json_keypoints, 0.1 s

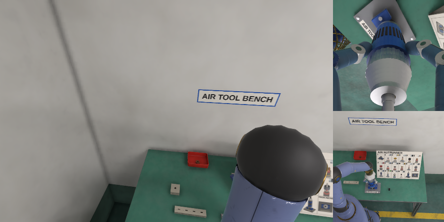R 228 -276 161, 0 0 -100, 4 -100 0, 51, tips 0 -33 146, 29 17 146, -29 16 146. Base. Camera 26 125 790, 83 -25 -50, -28 -96 0
{"arm": {"points": [228.1, -275.6, 280.8, 226.1, -240.1, 160.8, 229.1, -311.2, 160.8], "thumb": [0.0, -33.5, 145.6], "index": [29.4, 16.9, 146.0], "middle": [-29.3, 16.0, 146.4]}, "base": [0.0, 0.0, 0.000]}

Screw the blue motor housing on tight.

{"arm": {"points": [229.9, -276.4, 281.7, 242.0, -250.7, 161.7, 217.1, -301.6, 161.7], "thumb": [0.0, -9.6, 135.6], "index": [-0.7, 0.2, 130.3], "middle": [0.5, -0.6, 130.6]}, "base": [0.1, 0.1, 0.000]}
